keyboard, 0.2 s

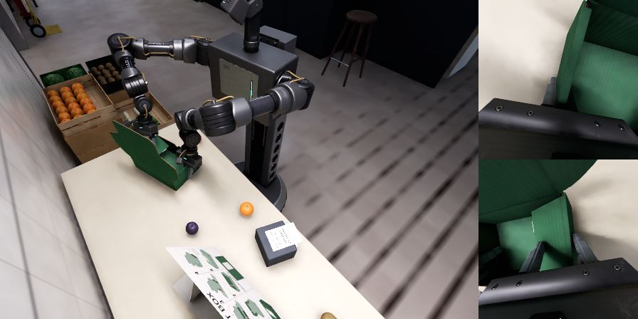R -426 848 808, -3 90 -43, -87 19 46, 57. L -228 902 691, -14 96 -23, -84 0 54, 9. Base. Camera 921, 0 75 66, 100 -1 0

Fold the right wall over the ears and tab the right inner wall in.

R> d1 f6 w2 i3 e2 j4 x14 L> x4
